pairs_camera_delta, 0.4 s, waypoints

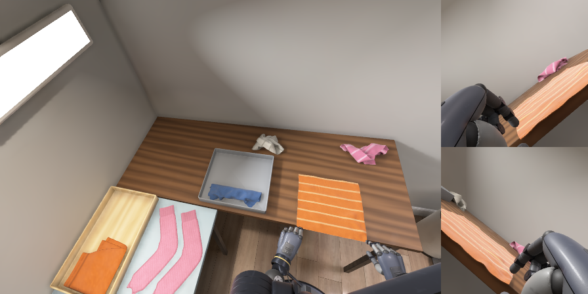R 563 384 822, 4 -12 99, -15 -98 -12, 16, tips 15 25 125, 16 68 126, 6 44 74, -10 40 66, -22 39 60. L 317 355 888, 47 -7 88, -28 93 23, 13, tips 15 -27 123, 15 -67 125, 6 -44 74, -10 -40 66, -21 -39 59. Base. Camera 972, -14 -61 -78

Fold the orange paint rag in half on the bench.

R: position x=-2 y=-8 z=+19 rotation rx=+1.1 ry=+5.3 rz=+6.1 grip=-2 thumb thumb_x=+0 thumb_y=+0 thumb_z=+0 index index_x=+0 index_y=-1 index_z=+0 middle middle_x=+0 middle_y=+0 middle_z=-1 ring ring_x=+0 ring_y=+0 ring_z=+0 little little_x=+0 little_y=+0 little_z=+0 | L: position x=+11 y=-7 z=+16 rotation rx=-1.1 ry=-5.2 rz=-6.3 grip=-2 thumb thumb_x=+0 thumb_y=+1 thumb_z=+0 index index_x=+0 index_y=+0 index_z=+1 middle middle_x=+0 middle_y=+0 middle_z=+1 ring ring_x=+0 ring_y=+0 ring_z=+1 little little_x=+0 little_y=+0 little_z=+0 | base forward=+0 left=+0 turn_left=+0.0
